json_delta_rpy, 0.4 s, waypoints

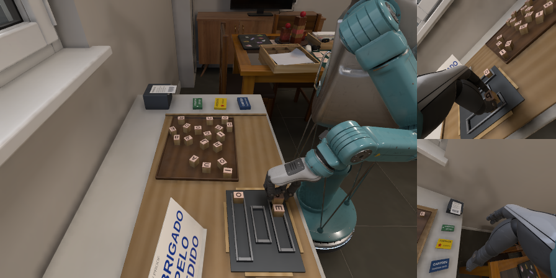R 477 74 448, 0 0 -100, 100 0 0, 96, tips 15 -12 123, 21 106 124, 4 106 125. L 123 526 68, 0 -1 -100, -85 -53 1, 12, tips 15 -27 124, 15 -63 125, 6 -45 62. Base. Camera 83 921 555, 42 -65 -64, -84 -54 -1

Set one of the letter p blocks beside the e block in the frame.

{"right": {"position": {"x": -0.3, "y": -0.2, "z": 0.0}}, "left": {"position": {"x": -2.0, "y": 3.8, "z": -22.8}, "rotation": {"roll": 0.1, "pitch": 0.0, "yaw": 0.0}, "grip": 0.00, "thumb": {"thumb_x": 1.0, "thumb_y": -9.6, "thumb_z": -2.0}, "index": {"index_x": 2.0, "index_y": 9.4, "index_z": -2.2}, "middle": {"middle_x": 0.0, "middle_y": 0.0, "middle_z": -0.1}}, "base": {"forward": -0.1, "left": 0.0, "turn_left": 0.0}}
